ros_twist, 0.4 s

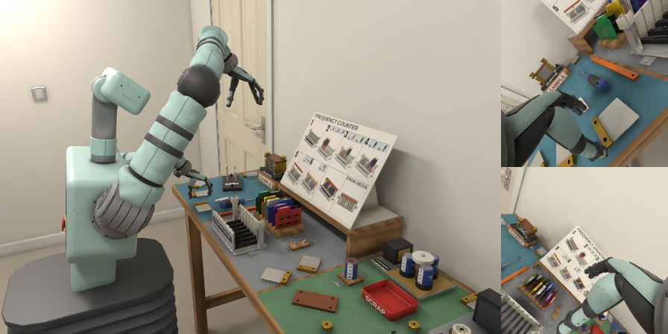R 477 38 454, 0 -1 -100, 100 0 0, 81, tips 13 -10 103, 18 89 104, 3 90 105. L 405 341 49, 0 0 -100, -100 2 0, 66, tips 13 0 105, 18 -79 105, 4 -79 105. Base. Camera 13 -1033 658, 39 86 -33, 91 -42 -2

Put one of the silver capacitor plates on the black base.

right_twist: {linear: {x: 0.000, y: 0.000, z: 0.000}, angular: {x: 0.00, y: 0.00, z: 0.00}}
right_gripper: {position: 0.081}
right_thumb: {thumb_x: 0.000, thumb_y: 0.000, thumb_z: 0.000}
right_index: {index_x: 0.000, index_y: 0.000, index_z: 0.000}
right_middle: {middle_x: 0.000, middle_y: 0.000, middle_z: 0.000}
left_twist: {linear: {x: -0.003, y: -0.002, z: -0.074}, angular: {x: 0.00, y: 0.00, z: 0.00}}
left_gripper: {position: 0.066}
left_thumb: {thumb_x: 0.000, thumb_y: 0.000, thumb_z: 0.000}
left_index: {index_x: 0.000, index_y: 0.000, index_z: 0.000}
left_middle: {middle_x: 0.000, middle_y: 0.000, middle_z: 0.000}
cmd_vel: {linear: {x: 0.000, y: 0.000}, angular: {z: 0.000}}
